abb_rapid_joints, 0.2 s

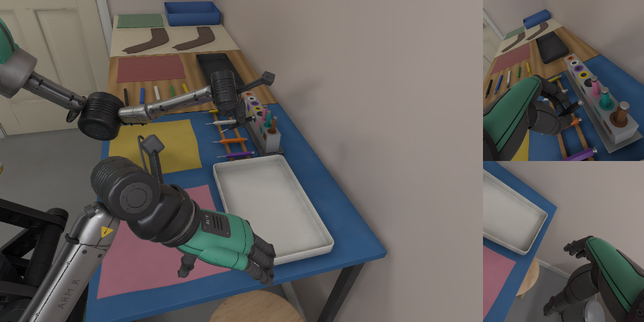R joints 41 39 -20 122 35 -99 35, 516 -210 930, 0 0 -100, 100 0 0, 96, tips 15 -12 123, 21 106 124, 4 106 125, -13 107 122, -28 104 102. L joints 51 7 -21 79 -29 -110 100, 632 271 869, 32 12 -94, 6 -99 -11, 9, tips 15 -35 124, 24 -59 125, 6 -58 126, -10 -41 59, -21 -40 54. Torso joints 206. Base. Camera 478 -461 1349, 16 75 -64, 98 -17 5
T_ROB_R: MoveAbsJ [41.3,39.3,-20.0,122.3,34.6,-98.8,34.7], vmax, fine, tool0;
T_ROB_R: g_MoveTo 96.0;
T_ROB_R: Set_thumb [15.0,-12.0,123.1];
T_ROB_R: Set_index [21.1,105.6,124.2];
T_ROB_R: Set_middle [4.0,106.3,125.3];
T_ROB_R: Set_ring [-12.5,106.7,121.6];
T_ROB_R: Set_little [-28.1,104.4,102.2];
T_ROB_L: MoveAbsJ [51.3,7.1,-21.4,79.0,-29.3,-110.2,99.8], vmax, fine, tool0;
T_ROB_L: g_MoveTo 8.7;
T_ROB_L: Set_thumb [14.8,-35.1,124.4];
T_ROB_L: Set_index [23.8,-59.2,125.5];
T_ROB_L: Set_middle [6.3,-58.2,126.2];
T_ROB_L: Set_ring [-9.9,-40.6,59.5];
T_ROB_L: Set_little [-21.1,-39.9,53.8];
Set_torso [205.7];
Set_base [0.0,0.0,0.0];

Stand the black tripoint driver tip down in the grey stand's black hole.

T_ROB_R: MoveAbsJ [41.3,39.3,-20.0,122.3,34.5,-98.8,34.7], vmax, fine, tool0;
T_ROB_R: Set_thumb [14.9,-12.0,123.1];
T_ROB_L: MoveAbsJ [44.0,11.4,-18.2,92.7,-27.9,-100.8,103.4], vmax, fine, tool0;
T_ROB_L: g_MoveTo 0.0;
T_ROB_L: Set_thumb [15.0,-42.5,122.4];
T_ROB_L: Set_index [22.7,-55.6,124.2];
T_ROB_L: Set_middle [6.0,-53.5,124.3];
T_ROB_L: Set_ring [-10.4,-41.0,59.1];
T_ROB_L: Set_little [-21.1,-40.9,52.8];
